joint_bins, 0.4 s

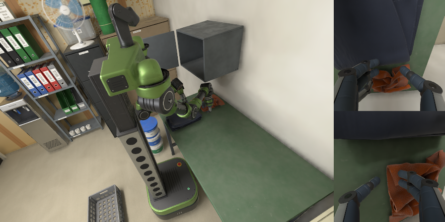R joints -44 37 54 -15 -101 -53, 514 213 35, -1 37 -93, -10 92 37, 38, tips 0 -28 146, 12 27 147, -12 27 147. L joints 8 -22 140 -38 -92 -107, 356 328 131, 26 3 -97, 6 100 4, 44, tips 0 31 145, 12 -30 147, -12 -30 147. Torso joints 639. Base. Camera 45 -755 935, 10 77 -63, 95 -26 -18

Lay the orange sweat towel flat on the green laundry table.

124 139 106 129 134 133 76 128 128 128 128 128 128 128 128 128 128 128 128 128 128 128 89 128 128 128 128 128 128 128 128 128 128 128 128 128
